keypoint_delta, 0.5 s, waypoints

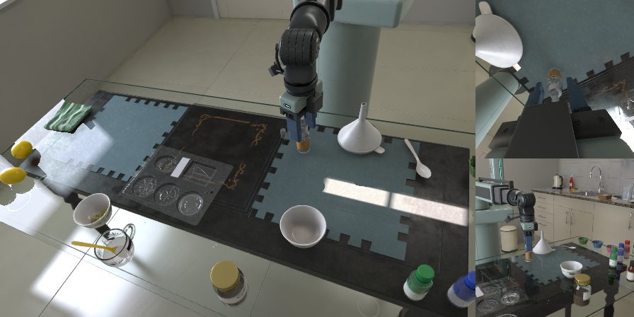R 59 555 568, 0 100 0, -70 0 -71, 47. Camera 628, -14 74 66, 98 18 0

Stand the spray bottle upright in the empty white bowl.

R500517500487500487513500513
